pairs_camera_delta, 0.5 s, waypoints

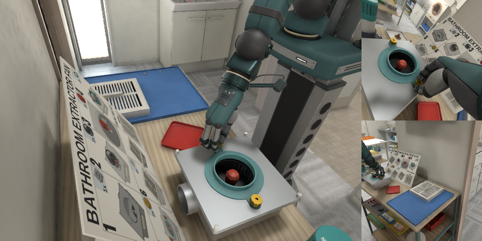R 90 55 562, -3 80 60, -68 42 -60, 14, tips 14 32 124, 21 61 125, 4 60 124. Base. Camera 496, 5 -77 -64

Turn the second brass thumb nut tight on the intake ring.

position x=-2 y=-3 z=+3 rotation rx=-33.2 ry=+50.2 rz=+8.4 grip=-14 thumb thumb_x=+3 thumb_y=+12 thumb_z=-3 index index_x=-1 index_y=-9 index_z=-3 middle middle_x=+0 middle_y=-3 middle_z=+0 | base forward=+0 left=+0 turn_left=+0.0
